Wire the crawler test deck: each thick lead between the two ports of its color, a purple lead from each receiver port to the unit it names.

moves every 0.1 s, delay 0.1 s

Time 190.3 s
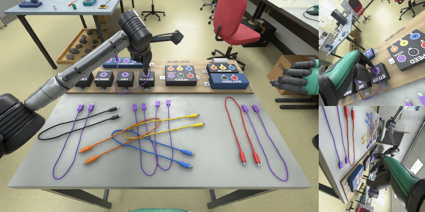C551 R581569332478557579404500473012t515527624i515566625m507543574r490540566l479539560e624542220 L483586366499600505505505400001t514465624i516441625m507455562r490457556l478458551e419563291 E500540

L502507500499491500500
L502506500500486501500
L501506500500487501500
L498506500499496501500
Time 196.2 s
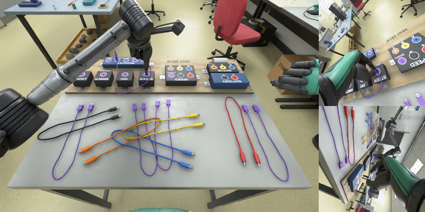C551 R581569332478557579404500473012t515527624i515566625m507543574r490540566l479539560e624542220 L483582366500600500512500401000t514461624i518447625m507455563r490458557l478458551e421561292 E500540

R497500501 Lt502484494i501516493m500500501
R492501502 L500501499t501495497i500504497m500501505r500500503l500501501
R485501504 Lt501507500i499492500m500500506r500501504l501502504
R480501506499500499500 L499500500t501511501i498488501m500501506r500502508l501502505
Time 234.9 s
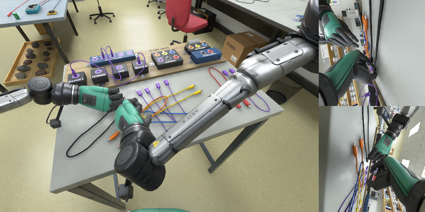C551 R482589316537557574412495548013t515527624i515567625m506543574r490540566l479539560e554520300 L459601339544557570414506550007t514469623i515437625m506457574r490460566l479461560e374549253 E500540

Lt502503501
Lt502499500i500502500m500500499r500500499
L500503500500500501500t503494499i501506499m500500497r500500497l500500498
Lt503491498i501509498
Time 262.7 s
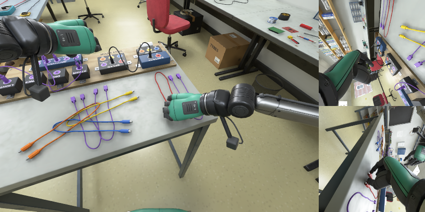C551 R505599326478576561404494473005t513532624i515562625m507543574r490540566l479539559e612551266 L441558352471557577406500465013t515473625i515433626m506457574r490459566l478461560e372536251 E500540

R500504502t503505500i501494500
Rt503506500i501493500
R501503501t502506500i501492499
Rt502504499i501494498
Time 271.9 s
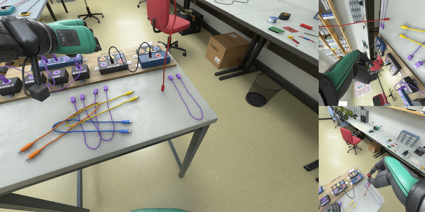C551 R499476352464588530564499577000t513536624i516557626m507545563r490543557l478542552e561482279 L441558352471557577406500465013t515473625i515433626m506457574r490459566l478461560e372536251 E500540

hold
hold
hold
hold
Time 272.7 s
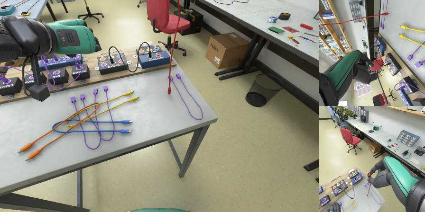C551 R499476352464588530564499577000t513536624i516557626m507545563r490543557l478542552e561482279 L441558352471557577406500465013t515473625i515433626m506457574r490459566l478461560e372536251 E500540

hold
hold
hold
hold
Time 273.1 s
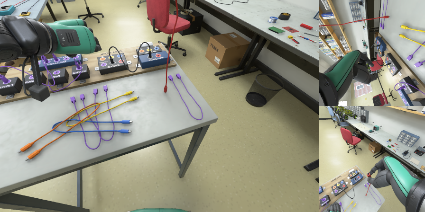C551 R499476352464588530564499577000t513536624i516557626m507545563r490543557l478542552e561482279 L441558352471557577406500465013t515473625i515433626m506457574r490459566l478461560e372536251 E500540

hold
R497499501500500501500
R493498503
R490497505501500502500
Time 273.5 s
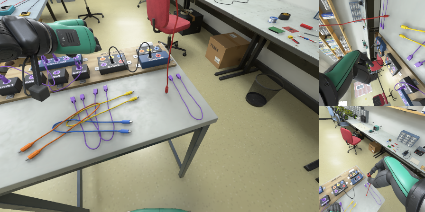C551 R499476352464588530564500577000t513536624i516557626m507545563r490543557l478542552e561482279 L441558352471557577406500465013t515473625i515433626m506457574r490459566l478461560e372536251 E500540

R487497506
R486496507502500502500
R485496508502500502500
R486496508
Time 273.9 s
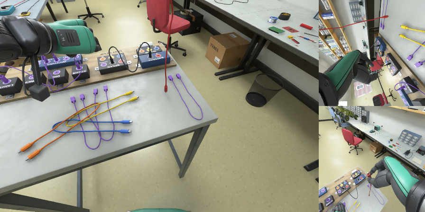C551 R494475355462587531563500577000t513536624i516557626m507545563r490543557l478542552e555482280 L441558352471557577406500465013t515473625i515433626m506457574r490459566l478461560e372536251 E500540

R487497507501500502500
R489497506501500502500
R492498504
R497500498501501501500
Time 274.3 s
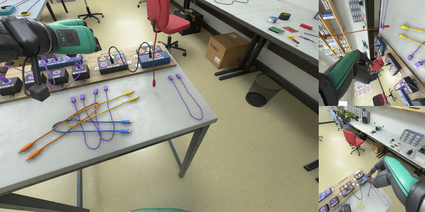C551 R489474358459585533563501577000t513536624i516557626m507545563r490543557l478542552e549482280 L441558352471557577406500465013t515473625i515433626m506457574r490459566l478461560e372536251 E500540

R501503491e513497497
R506505484501501500500
R508506480500501500500
R509508475500502500500t503509498i501492498
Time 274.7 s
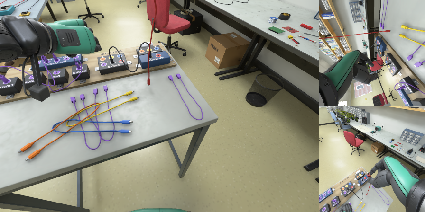C551 R489475355459585534564500576000t514536624i516557626m507545563r490543557l478542552e552481279 L441559352471557577406500465013t515473625i515433626m506457574r490459566l478461560e372536251 E500540

R510510472500502500500t503511497i501491497
R512513468500503500500t503512496i501488496r500501499
R515514465500503500500t503513496i502486495l501500499
R517517461500503501500t503515495i503485494e533502490
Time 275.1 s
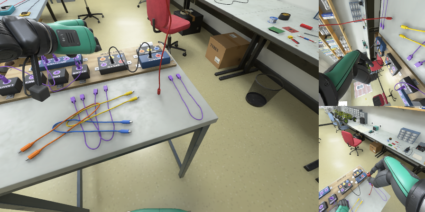C551 R493479345460584536567500574000t514537624i516557626m507545563r490543557l478542552e564482278 L441559352471557577406500465013t515473625i515433626m506457574r490459566l478461560e372536251 E500540

R519520459500503501500t503516494i503483493e534503489
R519528460499505500500t503517494i503482493e531505490
R518533463499506499500e527506492
R517542469498507499500e523508494
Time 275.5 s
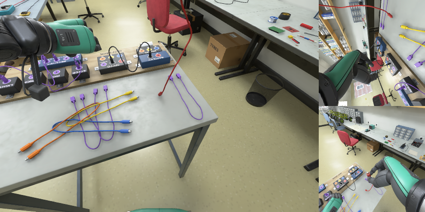C551 R500487329461583539571500571000t514537624i516557626m507545563r490543556l478542551e577483274 L441558352471557577406500465013t515473625i515433626m506457574r490459566l478461560e372536251 E500540

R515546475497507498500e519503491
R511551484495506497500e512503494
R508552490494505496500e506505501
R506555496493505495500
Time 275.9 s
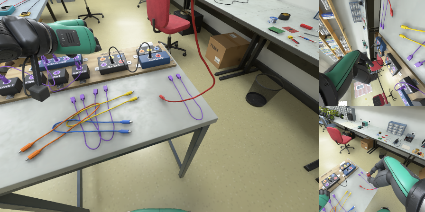C551 R506505319466585540577500564000t514537624i517557626m507545563r490543556l478542551e585485271 L441558352471557577406500465013t515473625i515433626m506457574r490459566l478461560e372536251 E500540

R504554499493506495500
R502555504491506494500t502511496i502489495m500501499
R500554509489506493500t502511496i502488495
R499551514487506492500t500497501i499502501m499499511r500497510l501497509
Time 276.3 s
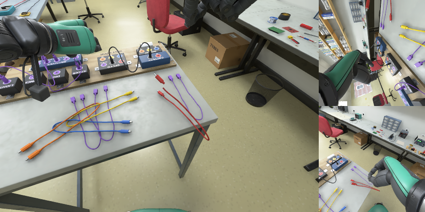C551 R509527318475591534582500558000t515542623i517551624m507545563r490543556l478542551e584490277 L441559352471557577406500465013t515473625i515433626m506457574r490459566l478461560e372536251 E500540

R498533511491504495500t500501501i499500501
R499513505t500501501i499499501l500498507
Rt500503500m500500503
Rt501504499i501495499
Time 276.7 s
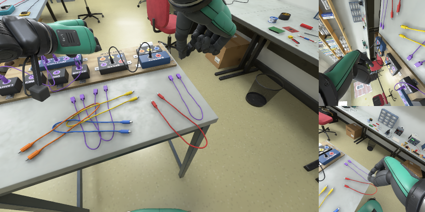C551 R509542322484596524585501553000t515540624i517553626m506544573r490540565l479539559e579494283 L441559352471557577406500465013t515473625i515433626m506457574r490459566l478461560e372536250 E500540

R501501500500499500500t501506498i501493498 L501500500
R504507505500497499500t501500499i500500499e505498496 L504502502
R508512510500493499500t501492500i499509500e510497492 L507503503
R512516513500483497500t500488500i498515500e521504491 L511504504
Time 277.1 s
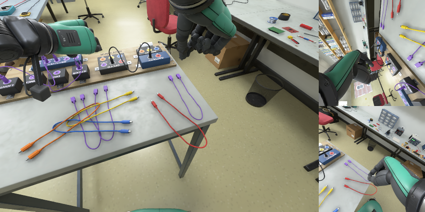C551 R509543322484596524584500555000t515540624i517551626m506543574r490540566l479539559e580494283 L442559352471557577406500465013t515473625i515433626m506457574r490459566l478461560e372536252 E500540

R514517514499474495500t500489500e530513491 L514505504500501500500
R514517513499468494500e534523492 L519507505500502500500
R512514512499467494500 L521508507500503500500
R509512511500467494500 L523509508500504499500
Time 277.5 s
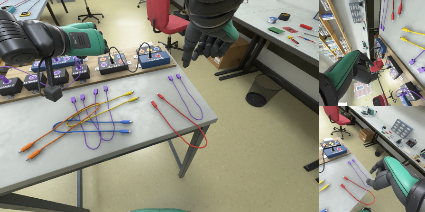C551 R514549327483597518568498574010t515529624i515564626m506543574r490540566l479539559e590498279 L446561354471557577406500465013t515473625i515433626m506457574r490459566l478461560e374538256 E500540

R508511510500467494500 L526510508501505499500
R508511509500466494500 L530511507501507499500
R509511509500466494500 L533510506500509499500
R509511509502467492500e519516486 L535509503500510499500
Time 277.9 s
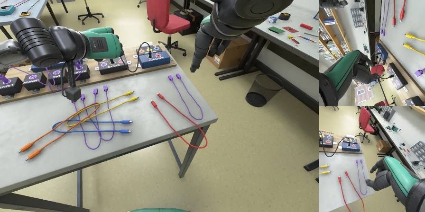C551 R518554331485599508521495598012t515527624i515566626m506543574r490540566l479539559e602507274 L458565358478557579404501472013t515473625i515433626m506457574r490459566l478461560e378541264 E500540

R508511509504467491500e515512487 L537508499500511499500
R507511508506468490500 L538507494501511499500
R507511508508469489500 L537504490501511499500
R507512507511470488500 L536502486500510499500
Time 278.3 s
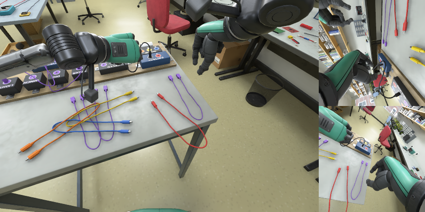C551 R521559335493600507475491596012t515527624i515566626m506543574r490540566l479539559e608513269 L473569358490557581401502486013t515473625i515433626m506457574r490459566l478461560e383543271 E500540

R507511506513471487500 L536501484500510499500
R508512505515473487500 L535503483500511499500e511501512
R508512505518474487500 L534507483500511499500e511502511
R508514505519475487500 L531513485500510499500e510506509
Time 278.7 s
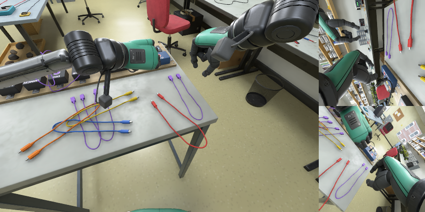C551 R524564338504597524438484577012t515527624i515566626m506543574r490540566l479539559e612518266 L488570352502557582400503501013t515473625i515433626m506457574r490459566l478461560e388545276 E500540

R507514505521476487500 L527521488500509499500e510511507
R508515505521476487500 L519527492500507499500e508514504
R508515504521476487500 L513529495500505499500e506515502
R508516505521477487500 L508529497500503499500e504515499
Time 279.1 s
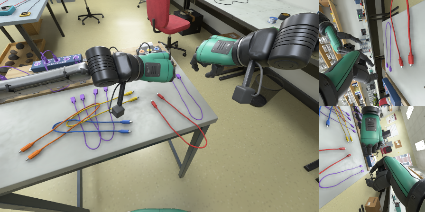C551 R527569342508585552413480545012t515527624i515566626m506543574r490540566l479539559e616523261 L499577347513557581401504513013t515473625i515433626m506457574r490459566l478461560e392549280 E500540

R508519505521477487500 L505526499
R510524507521477487500 L502523500500501500500
R511530507519479489500 L501520500
R510533508513486493500 L501516500
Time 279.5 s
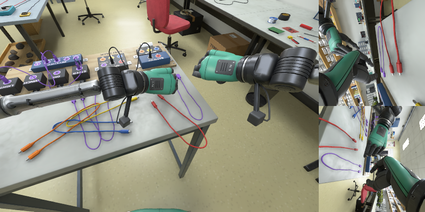C551 R530576345500566575401489510012t515527624i515566626m506543574r490540566l479539559e619528256 L501588347516557581401505516013t515473625i515433626m506457574r490459566l478461560e394554279 E500540

R507531506506493497500 L501513500
R504524504 L501509499
R502515502 L501506499
R501507501
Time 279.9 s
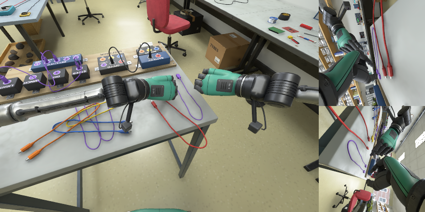C551 R533588347493556582400494495012t515527624i515566626m506543574r490540566l479539559e619532256 L502594346516557581401505516013t515473625i515433626m506457574r490459566l478461560e394557278 E500540

L500500500
hold
hold
hold
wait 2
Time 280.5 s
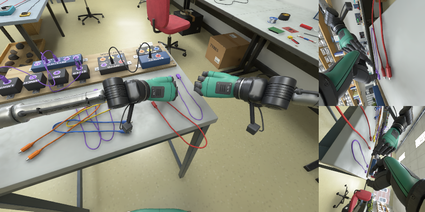C551 R533590348493557582400494496012t515527624i515566626m506543574r490540566l479539559e619533257 L502594346516557581401505516013t515473625i515433626m506457574r490459566l478461560e395558279 E500540

R501499500
hold
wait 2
B500499501
B499495506
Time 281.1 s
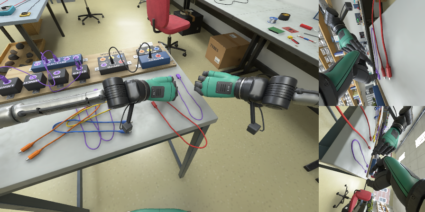C551 R534589348493557582400494496012t515527624i515566626m506543574r490540566l479539559e619533256 L502594346516557581401505516013t515473625i515433626m506457574r490459566l478461560e395558279 E500540

L500500500 B498488515
B496479526
B495470536
B494463545
